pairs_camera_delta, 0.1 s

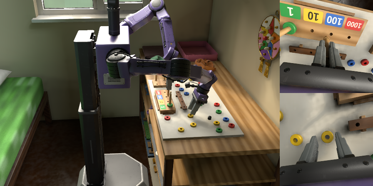R 295 97 1608, -34 84 43, -8 -48 87, 42. L 177 -36 1734, -1 87 49, -9 -49 87, 11. Base. Camera 920, 0 -88 -48

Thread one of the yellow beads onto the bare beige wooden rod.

R: position x=+0 y=-1 z=+0 rotation rx=-0.1 ry=+0.0 rz=-0.1 | L: position x=-1 y=+20 z=-33 rotation rx=-0.5 ry=+0.0 rz=-0.2 grip=-11 | base forward=+0 left=+0 turn_left=+0.0
